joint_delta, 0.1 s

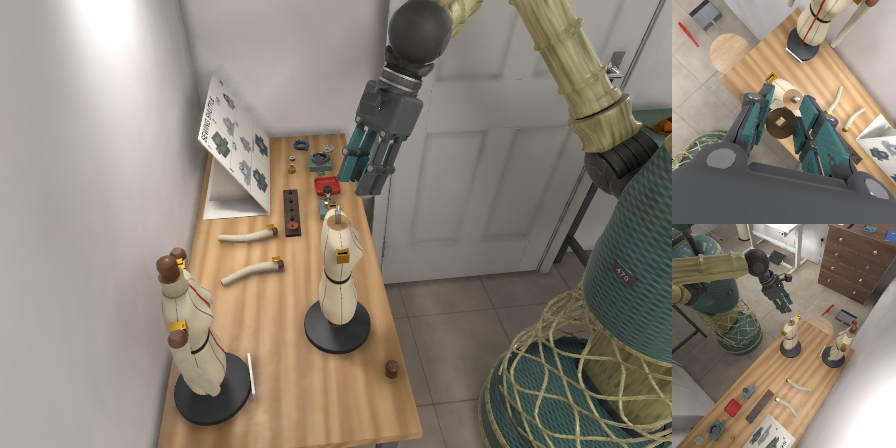R joints 151 32 48 99 -53 -62 -154, 757 -119 1192, 39 16 -91, 38 -93 0, 35. Torso joints 485. Base. Camera 953 426 1614, -20 -71 -67, -96 27 0

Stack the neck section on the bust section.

R494504487490489507499488 B500500500
